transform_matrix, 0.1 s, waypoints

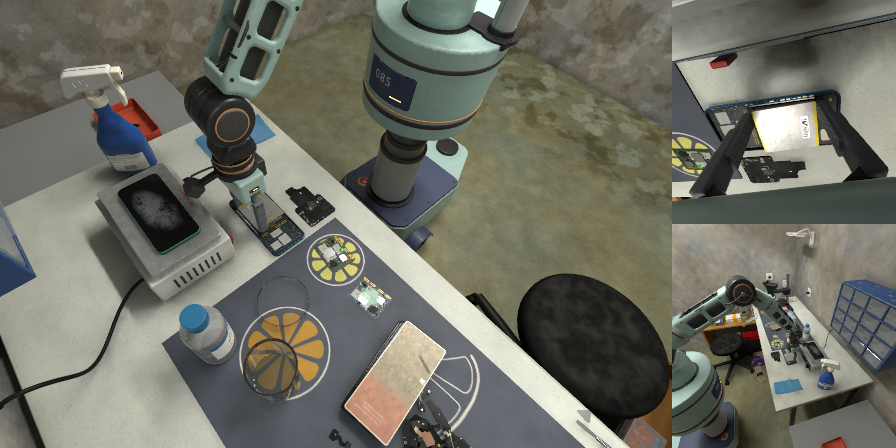R 649 99 17, 0 8 -100, 2 -100 -8, 70. Camera 805 465 579, -40 -37 -84, -74 66 7
matrix: 1.000 0.016 0.004 0.649 0.016 -0.997 0.080 0.099 0.005 -0.080 -0.997 0.017; gripper: 0.070

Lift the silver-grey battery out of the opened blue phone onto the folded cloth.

matrix: 1.000 0.008 -0.004 0.649 0.009 -0.983 0.181 0.096 -0.002 -0.181 -0.983 0.014; gripper: 0.069
